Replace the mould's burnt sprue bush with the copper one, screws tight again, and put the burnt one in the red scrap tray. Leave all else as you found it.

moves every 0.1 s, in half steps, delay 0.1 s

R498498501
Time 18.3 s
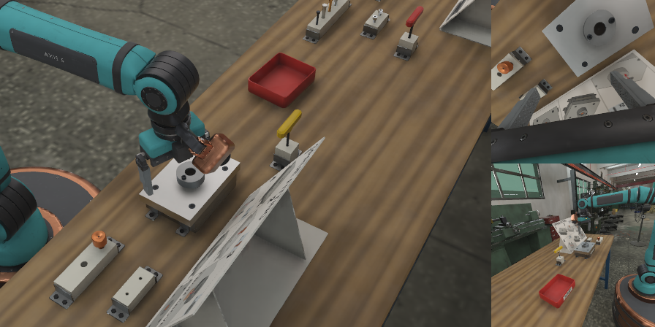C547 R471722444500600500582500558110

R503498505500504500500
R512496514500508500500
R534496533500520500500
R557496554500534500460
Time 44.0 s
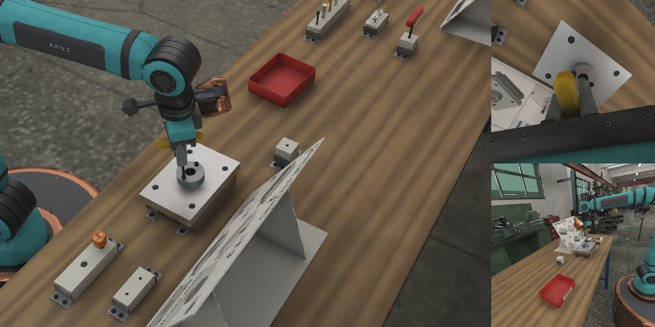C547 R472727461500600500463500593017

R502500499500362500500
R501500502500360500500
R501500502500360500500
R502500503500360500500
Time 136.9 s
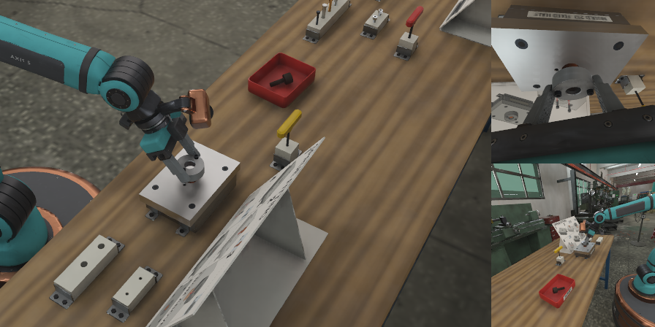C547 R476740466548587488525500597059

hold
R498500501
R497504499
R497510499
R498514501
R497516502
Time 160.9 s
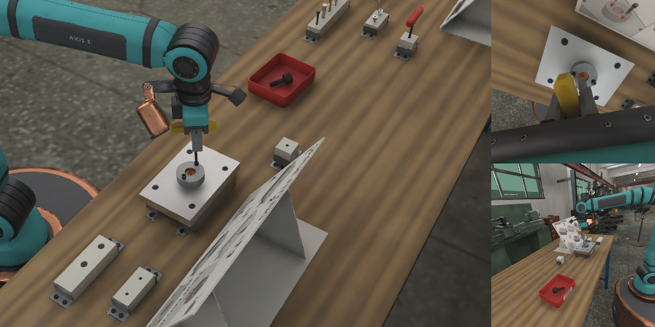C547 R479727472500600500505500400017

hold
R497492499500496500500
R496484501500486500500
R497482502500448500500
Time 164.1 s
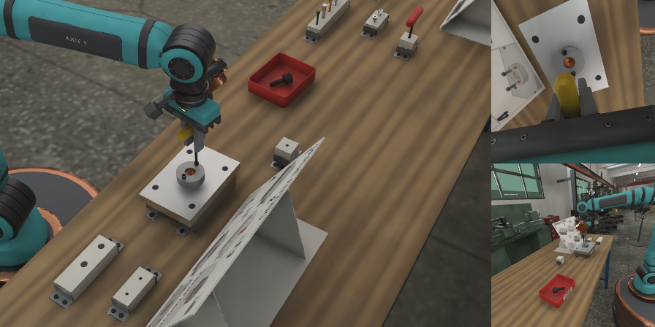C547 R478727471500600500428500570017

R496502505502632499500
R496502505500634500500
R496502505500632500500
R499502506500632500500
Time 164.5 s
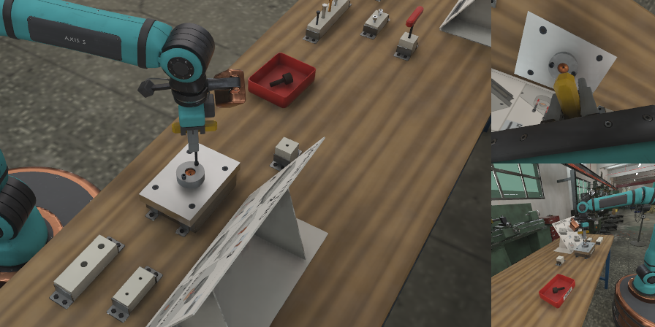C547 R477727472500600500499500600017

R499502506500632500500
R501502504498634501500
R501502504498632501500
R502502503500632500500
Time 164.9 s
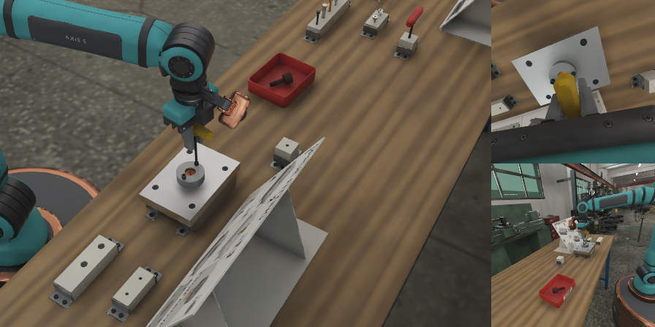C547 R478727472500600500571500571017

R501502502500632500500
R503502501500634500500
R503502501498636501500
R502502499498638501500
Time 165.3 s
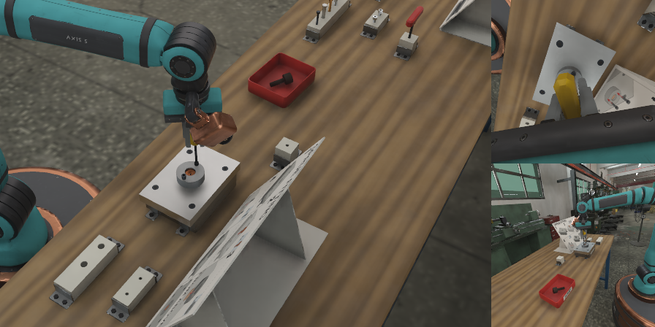C547 R478727472500600500600500509017

R502502499498640501500
R501502497500640500500
R501502497500640500500
R499502496500632500500
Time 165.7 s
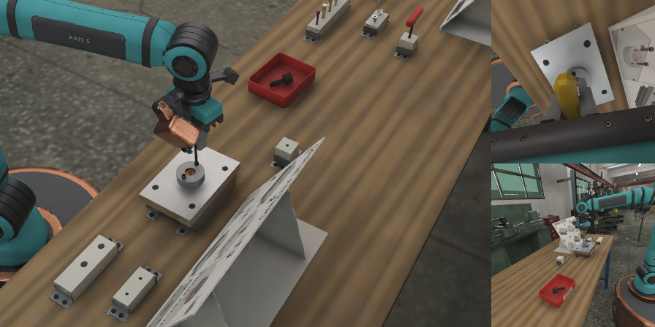C547 R479728472500600500566500425017

R498502497500614500500
R498502497500586500500
R497502499500550500500
hold
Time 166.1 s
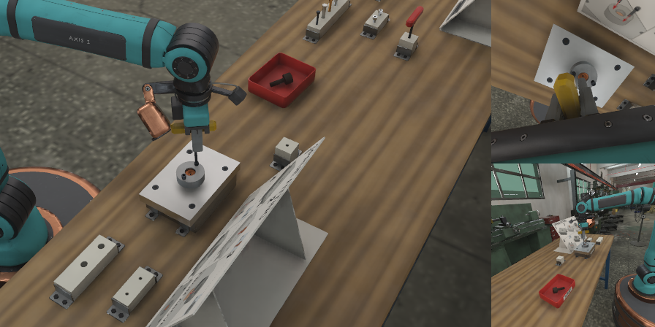C547 R479728472500600500508500400017

hold
hold
R497492499500496500500
R497484499500486500500
R497482502500448500500
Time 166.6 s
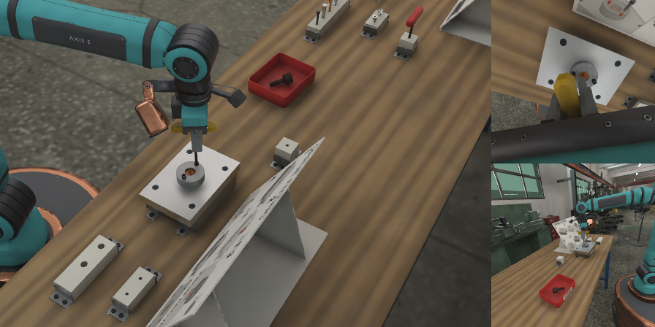C547 R479728471500600500504500400017

R495486503499406498500
R494492506499376498500
R496496505499366498500
R496498505499364498500
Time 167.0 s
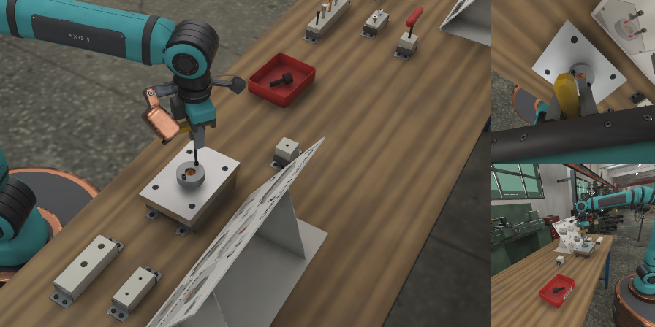C547 R479726472500600500548500412017

R495498503500364500500
R492498503500364500500
R491498501500364500500
R491498501499364498500
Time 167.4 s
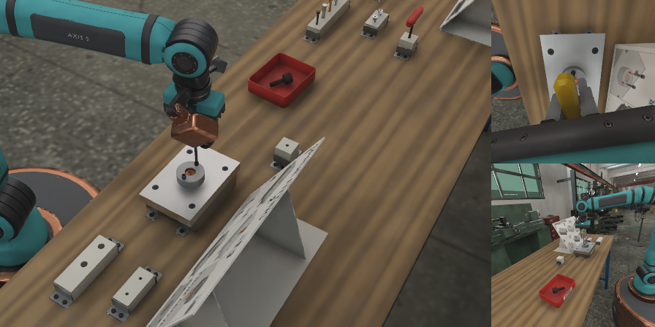C547 R479726472500600500597500476017

R493498500499364498500
R494496499499364498500
R493498497500364500500
R493498497500364500500
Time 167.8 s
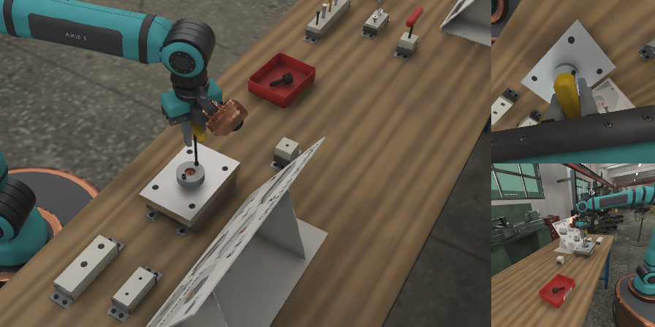C547 R478726472500600499583500555017

R495498496500364500500
R495496496502364499500
R497496495503364501500
R497498495501364502500
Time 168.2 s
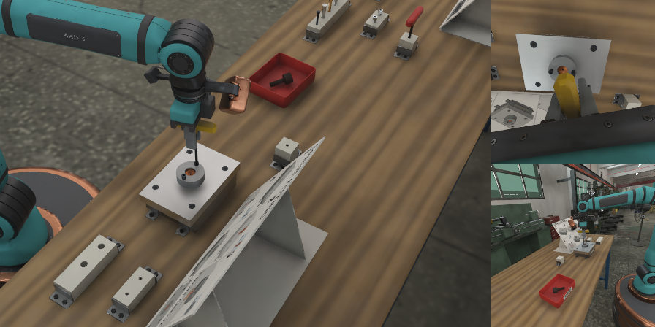C547 R477726472501600500516500599017

R499498496500364500500
R501498497500364500500
R501498497500370500500
R499498498500402500500
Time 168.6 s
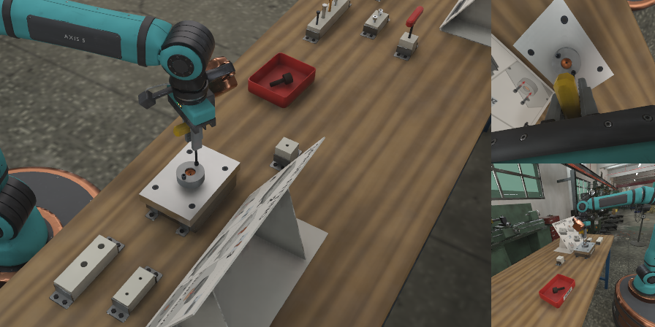C547 R478726471500600500438500578017

R499502498500442500500
R497506499
R497512499500496500500
R497510502500522500500
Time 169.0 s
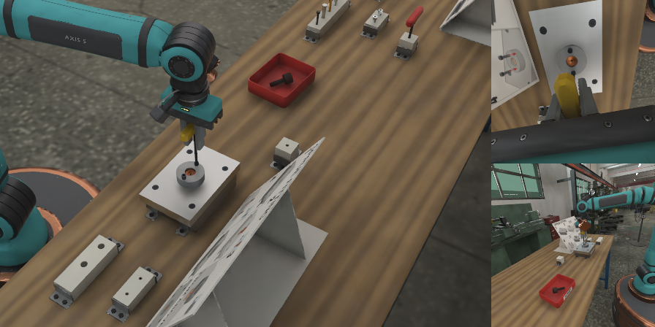C547 R478727471500600500410500544017

R497504502500548500500
R495502503500582500500
R495502503500608500500
R496502505500626500500
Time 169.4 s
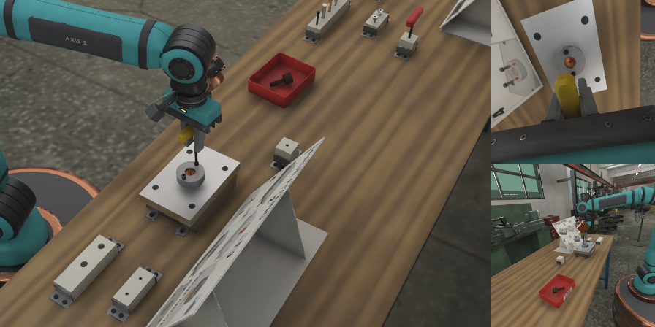C547 R478728471500600500423500563017

R496502505500632500500
R496502505500634500500
R496502505500632500500
R499502506500632500500
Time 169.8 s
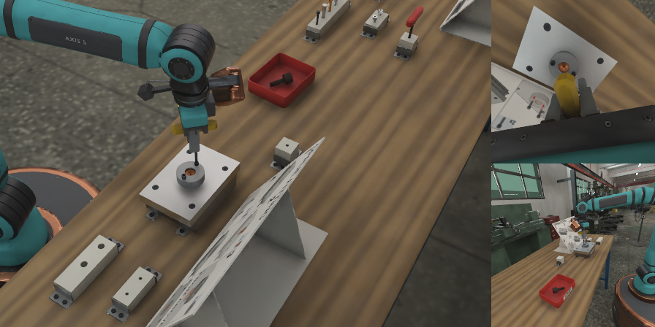C547 R477728471500600500489499599017

R499502506500632500500
R501502504498634501500
R501502504498634501500
R502502503498634501500
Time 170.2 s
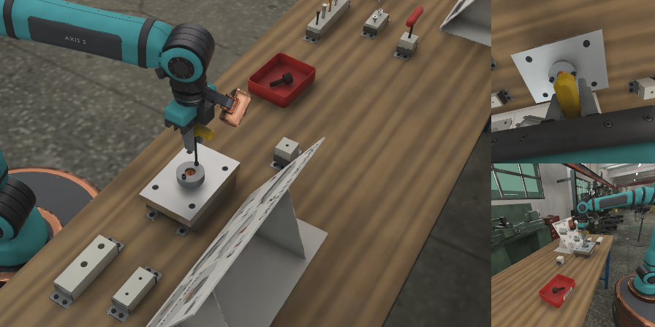C547 R478728472500600501563499578017

R501502502500632500500
R501502502500634500500
R503502501498636501500
R502502499498638501500
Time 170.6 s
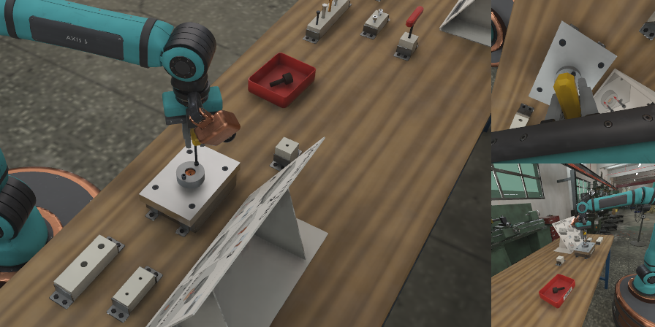C547 R478728472500600501600499509017

R502502499498638501500
R501502497500638500500
R501502497498640501500
R499502496501632502500
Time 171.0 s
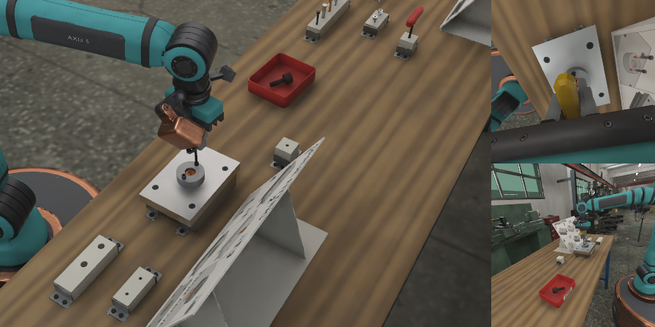C547 R479728472501600500574500433017

R498502497498616501500
R498502497500586500500
R497502499498550501500
hold
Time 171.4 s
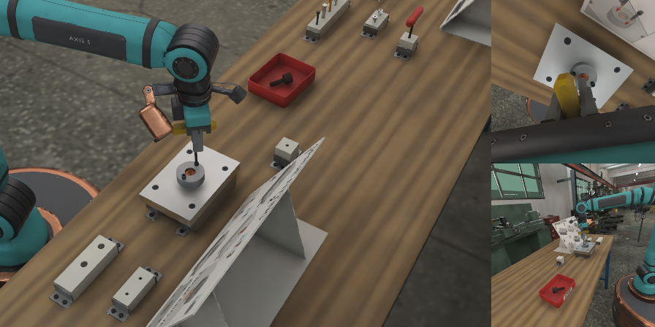C547 R479728472500600500518500402017

hold
hold
R496492501500496500500
R496484501500486500500
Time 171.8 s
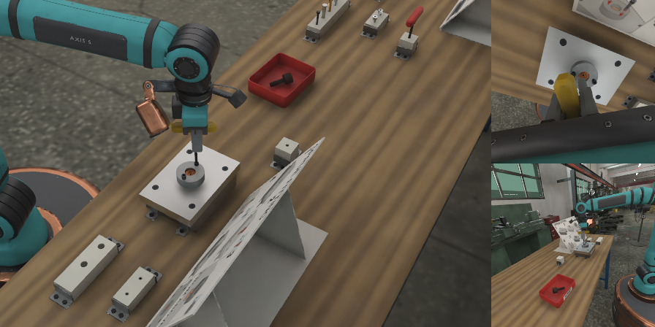C547 R479728472500600500503500400017

R497482502500448500500
R495486503499406498500
R496494505499376498500
R496496505499366498500
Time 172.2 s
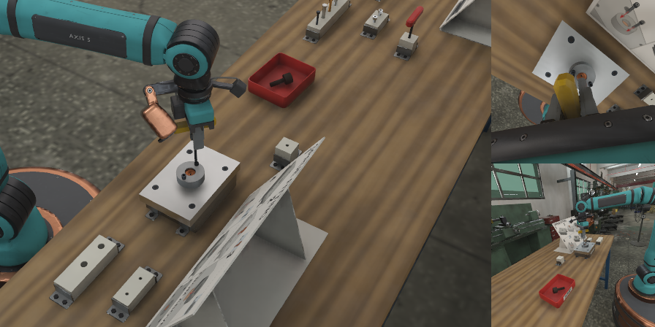C547 R479726472500600500539500408017

R495496503500364500500
R495496503500364500500
R492498503500364500500
R492498503500364500500
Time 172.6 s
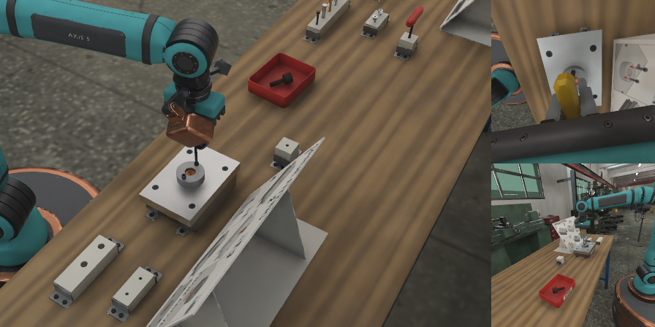C547 R479726472500600500594500466017

R491498501500364500500
R493498500502364499500
R493498497502364499500
R493498497502364499500
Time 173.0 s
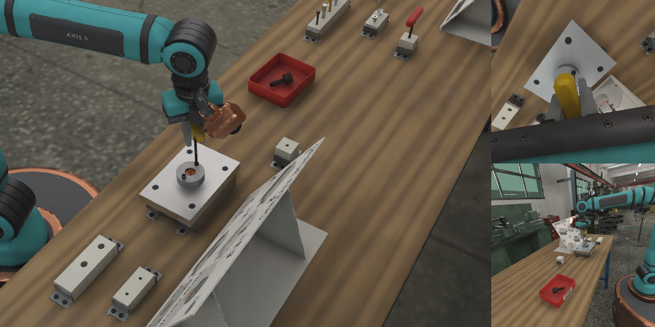C547 R478726472500600500589500546017

R493498497500364500500
R495498496500364500500
R495496496502364499500
R497496495502364499500
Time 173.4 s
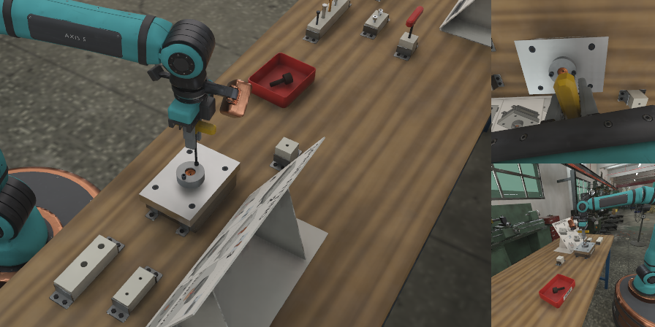C547 R477726472500600500526500597017

R498496497502364499500
R499498496500364500500
R501498497500364500500
R501498497500370500500
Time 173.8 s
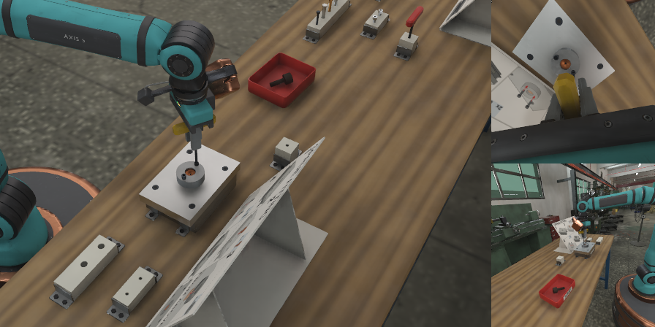C547 R477726471500600500446500584017

R499500498500402500500
R497502499500442500500
R497508499
R497510499500496500500
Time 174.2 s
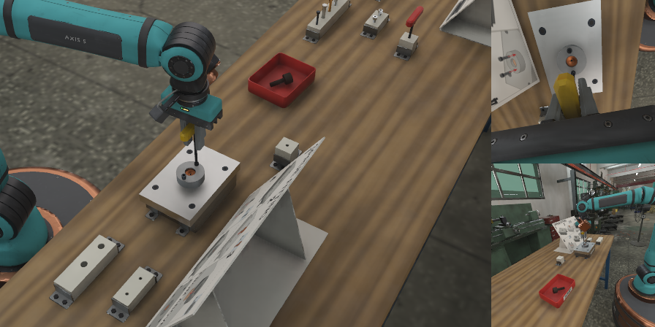C547 R478727471500600500410500544017

R497508499500522500500
R497504502500548500500
R495502503500584500500
R495502503500610500500
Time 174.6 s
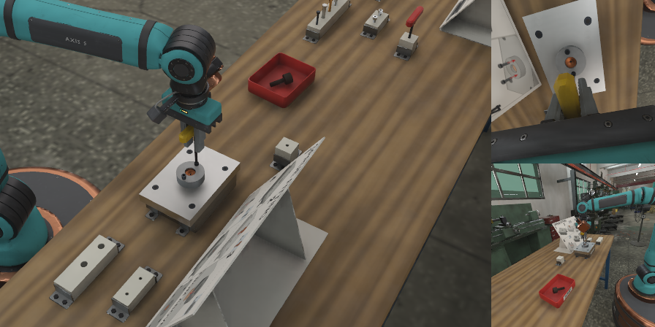C547 R478728471500600500415500553017

R496502505500626500500
R496502505500630500500
R496502505500632500500
R496502505500632500500
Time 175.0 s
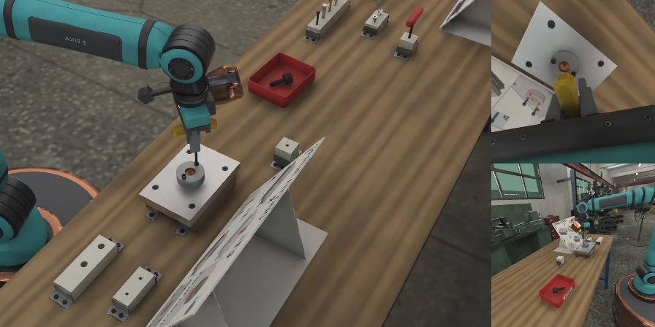C547 R477728471500600500469500595017

R499502506500634500500
R499502506498634501500
R501502504498634501500
R501502504498632501500
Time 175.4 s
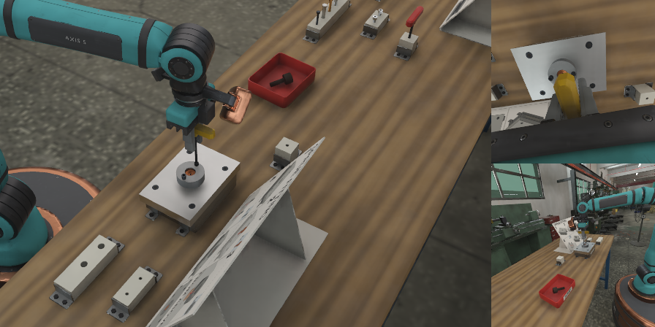C547 R477728472500600501547499588017

R502502503500632500500
R501502502500632500500
R501502502500634500500
R503502501498636501500
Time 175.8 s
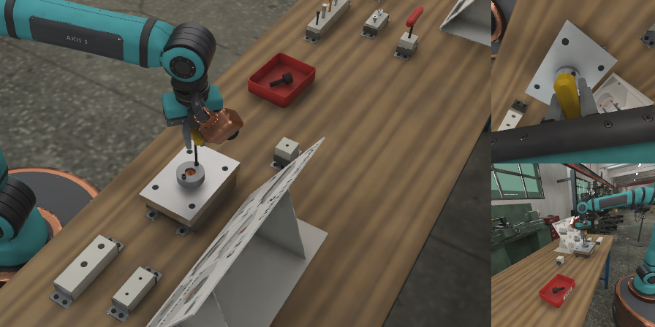C547 R478728472500600501598500519017

R502502499498638501500
R502502499498638501500
R501502497500640500500
R501502497500640500500
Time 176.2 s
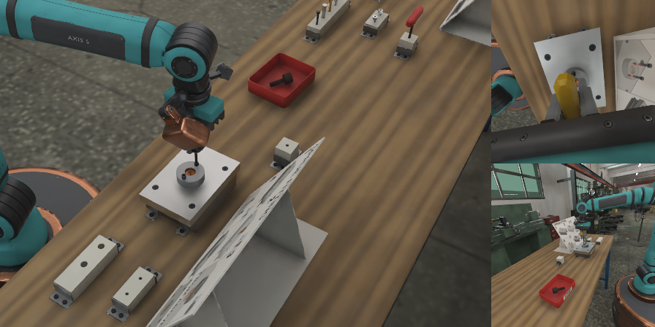C547 R479728472500600500580500441017

R499502496501632502500
R498502497499614503500
R498502497498586501500
R497502499498550501500
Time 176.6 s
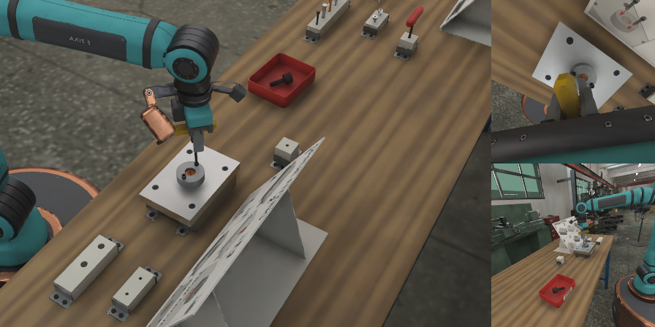C547 R479728472500600500525500403017

hold
R497502499500506500500
hold
hold
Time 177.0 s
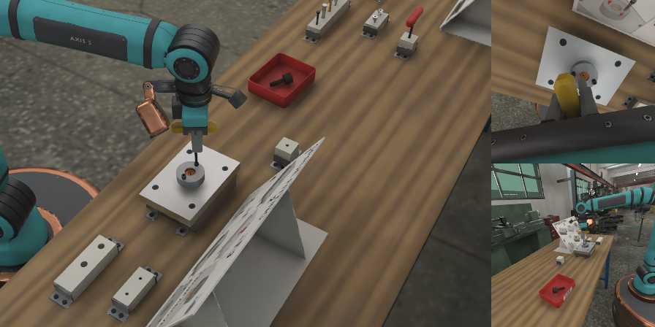C547 R479728471500600500503500400017

R496492501500496500500
R496482501500486500500
R497482502500448500500
R495486503499406498500
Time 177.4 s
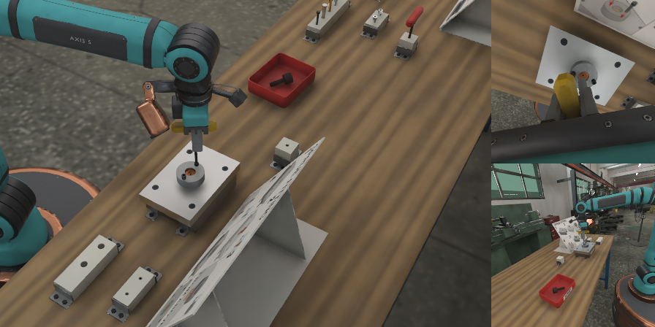C547 R479727471499600500508501400017

R496494505499376498500
R496496505499366498500
R494496506499364498500
R493498504500364500500
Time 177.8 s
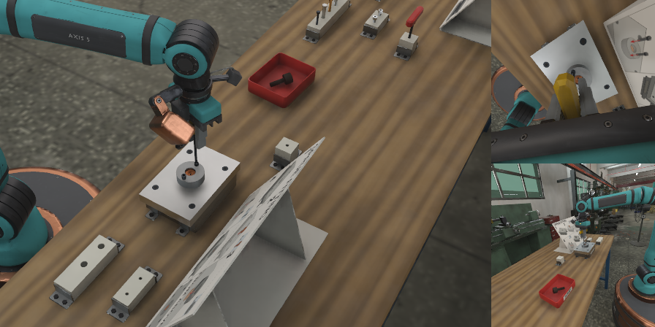C547 R479726472500600500565500424017

R492498503500364500500
R493498500500364500500
R493498500501364497500
R493498500501364497500
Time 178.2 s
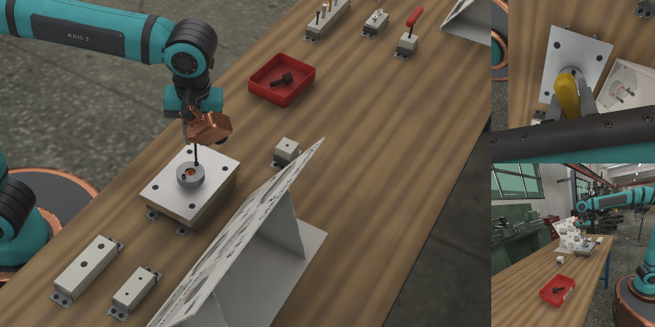C547 R478726472499600500600501506017

R493498500502364499500
R493498497500364500500
R495498496500364500500
R495496496500364500500
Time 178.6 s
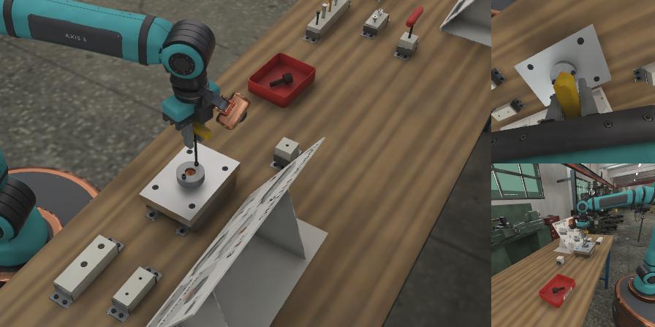C547 R478726472500600500563500578017

R495496496500364500500
R496496498502364499500
R498498497502364499500
R499498496500362500500
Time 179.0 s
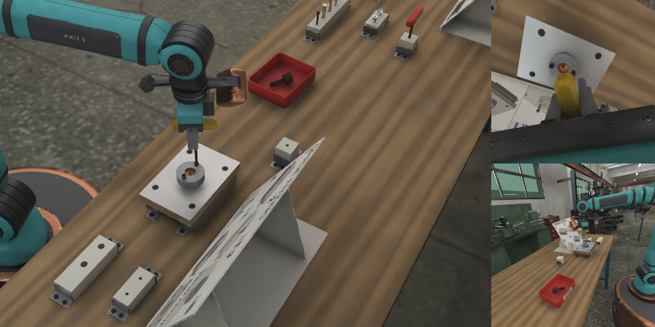C547 R477726472500600500485500599017

R499498496500362500500
R499498496500370500500
R499498498500404500500
R499502498500444500500
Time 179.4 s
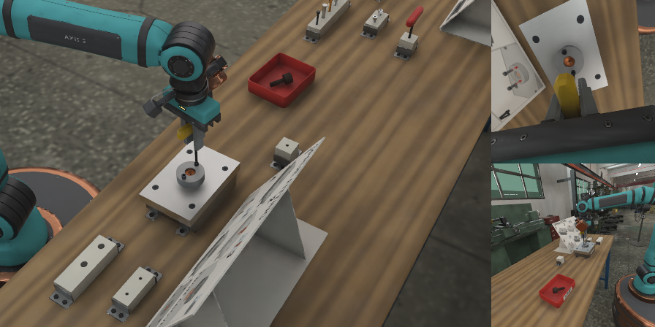C547 R478726471500600500418500557017

R498506501500476500500
R497512499500496500500
R496510501500520500500
R496506501500546500500
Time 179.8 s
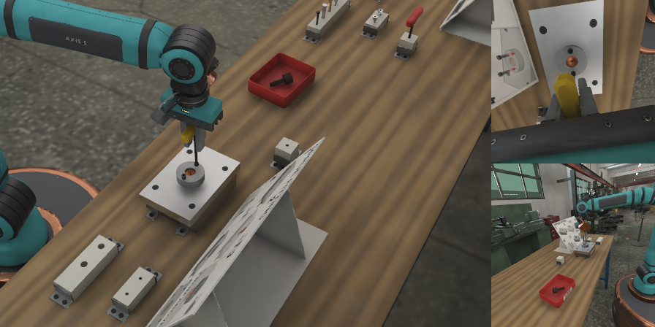C547 R478728471500600500410500544017

R495502503500578500500
R495502503500604500500
R496502505500620500500
R496502505500626500500
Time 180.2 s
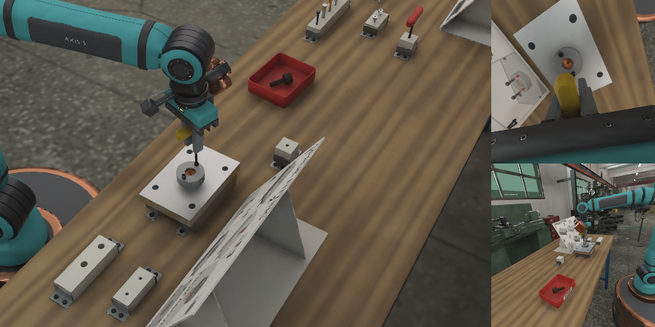C547 R477728471500600500440500580017

R496502505500628500500
R498502504500628500500
R499502506500628500500
R499502506500628500500
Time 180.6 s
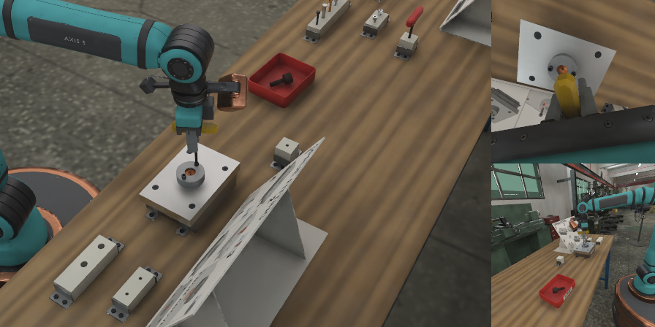C547 R477728472500600501513499599017

R501502504498628501500
R501502504500628500500
R502502503500628500500
R501502502500628500500
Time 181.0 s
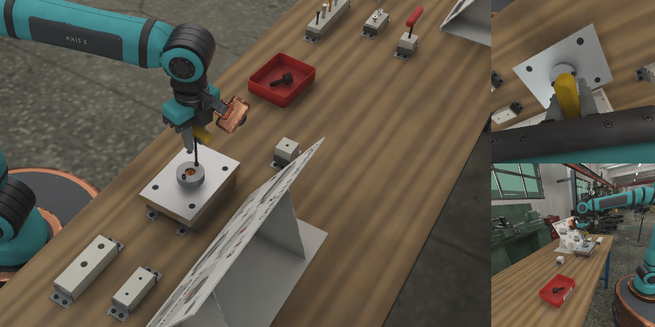C547 R478728472500600501578500563017

R501502502498628501500
R503502501498626501500
R503502501498616501500
R502502499500604500500
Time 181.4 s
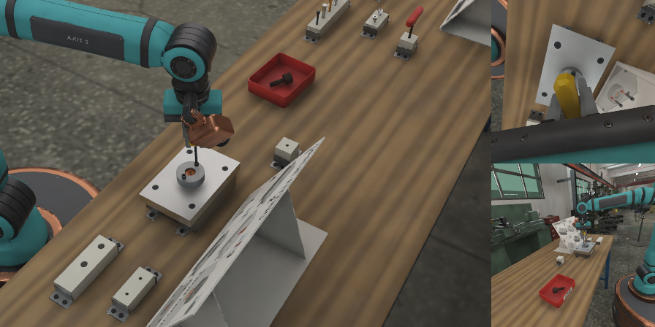C547 R478728472500600500600500492017

R500502500500584500500
R500502500500566500500
R498502501500540500500
R497502499500522500500
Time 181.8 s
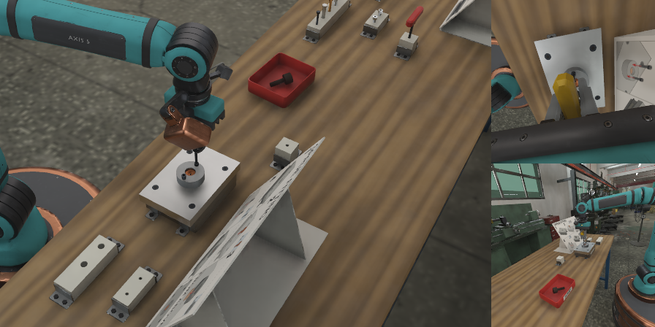C547 R479728472500600500586500448017

hold
hold
hold
R497492499500494500500
R497482499500476500500
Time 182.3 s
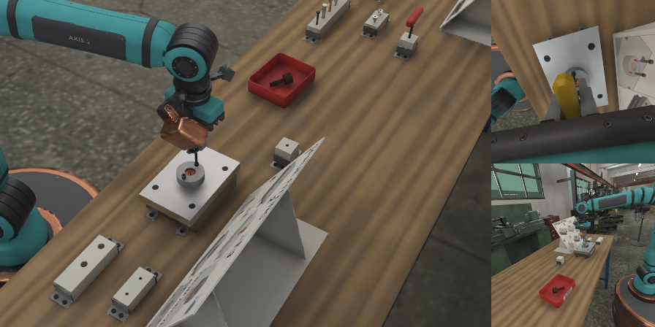C547 R479728472500600500583500445018

R496474501500436500500
R494466502499398498500
R492470503499374498500
R493476500500366500500
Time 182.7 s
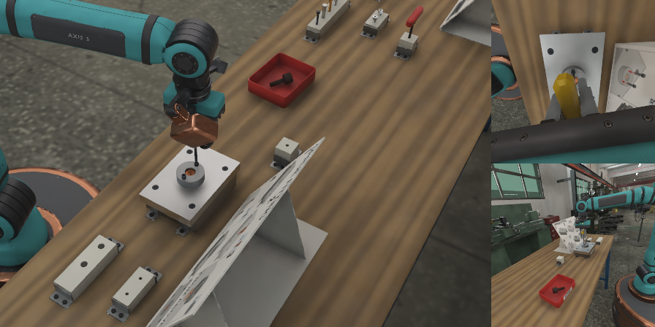C547 R479725472500600500596500474017

R488482493500366500500
R485488488502368499500
R482492483502370499500
R481494479502370499500
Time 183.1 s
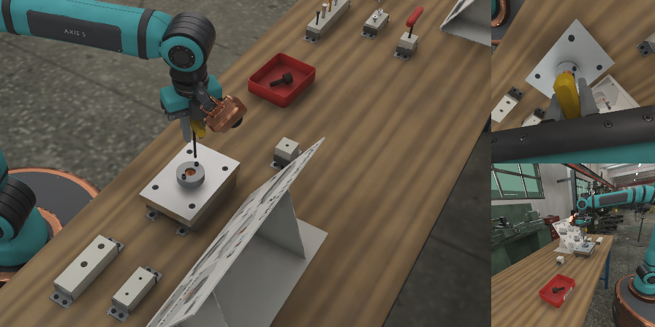C547 R477722471500600500586500552017

R481494474500372500500
R480494470500374500500
R481492472500374500500
R481492472500372500500
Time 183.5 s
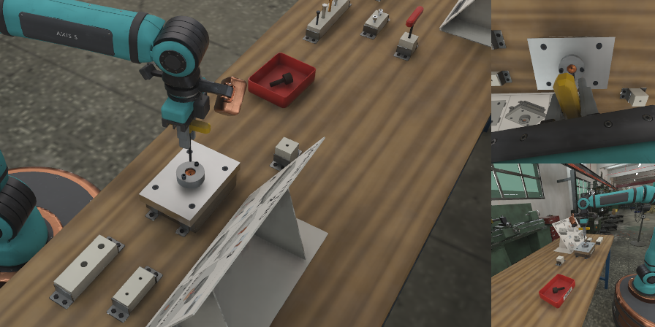C547 R474721467500600500524500597017

R484492475500370500500
R487494477500370500500
R491494482500368500500
R495494489500366500500
